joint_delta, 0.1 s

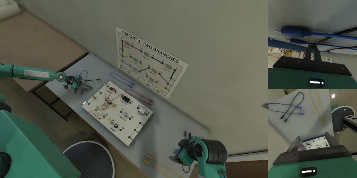R joints 78 80 -64 114 101 -97 -46, 474 -427 254, 3 17 -99, -99 17 0, 90. L joints 47 78 -81 112 -62 16 -58, 517 314 15, 48 -65 -59, 80 59 0, 10. Torso joints 597. Base. Camera 262 -276 898, 45 28 -84, 61 -79 6

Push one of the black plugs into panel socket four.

L525510489515462507549490 B500500500
